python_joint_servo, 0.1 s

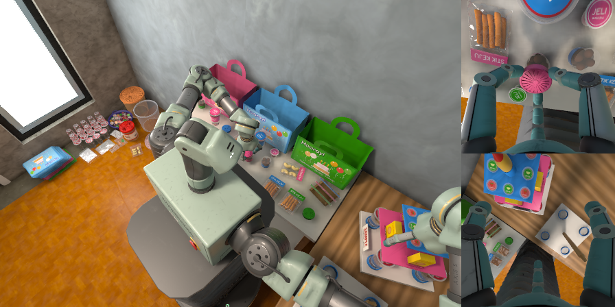R joints 130 80 -94 117 -146 149 -40, 369 -472 376, 24 -18 -95, -95 -26 -19, 142, tips 0 -82 147, 71 41 147, -71 41 147. L joints 86 41 -106 133 -146 99 22, 388 175 78, 17 5 -98, 72 -68 9, 44, tips 0 26 145, 27 -17 146, -28 -16 146. Torso joints 321. Base. Camera -115 -270 1033, 38 43 -82, 75 -67 0
right.servo_j([2.269, 1.400, -1.639, 2.047, -2.543, 2.597, -0.705])
right.gripper.move(0.142)
right.move_thumb(0.000, -0.082, 0.147)
right.move_index(0.071, 0.041, 0.147)
right.move_middle(-0.071, 0.041, 0.147)
left.servo_j([1.496, 0.719, -1.851, 2.318, -2.544, 1.730, 0.383])
left.gripper.move(0.044)
left.move_thumb(0.000, 0.026, 0.145)
left.move_index(0.027, -0.017, 0.146)
left.move_middle(-0.028, -0.016, 0.146)
torso.move(0.321)
base.move(0.000, 0.000, 0.000)

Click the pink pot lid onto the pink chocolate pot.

left.servo_j([1.475, 0.679, -1.933, 2.371, -2.762, 1.786, 0.484])
left.gripper.move(0.030)
left.move_thumb(0.000, 0.004, 0.134)
left.move_index(-0.006, 0.001, 0.128)
left.move_middle(0.006, 0.002, 0.127)
